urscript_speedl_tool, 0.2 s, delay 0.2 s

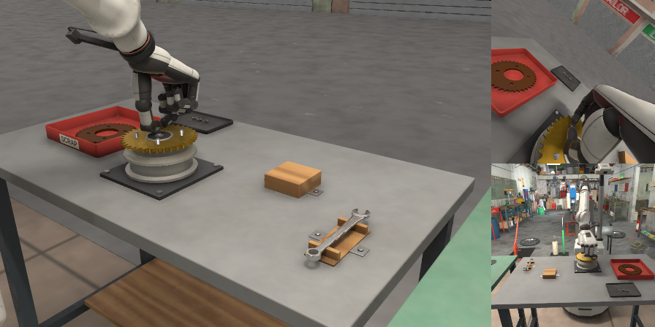R -179 330 962, -1 100 0, 47 0 88, 0, tips 24 51 154, 26 80 156, 9 62 96, -14 58 86, -31 58 78. Base. Camera 409, -1 39 92, 100 1 0

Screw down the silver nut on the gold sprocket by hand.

speedl(in_tool([-0.001, -0.002, -0.002, -0.01, 0.00, 0.47]), a=5)
rq_move(255)
set_thumb([0.000, 0.000, 0.000])
set_index([0.000, 0.000, 0.000])
set_middle([0.000, 0.000, 0.000])
set_ring([0.000, 0.000, 0.000])
set_little([0.000, 0.000, 0.000])
set_base([0.000, 0.000, 0.00])
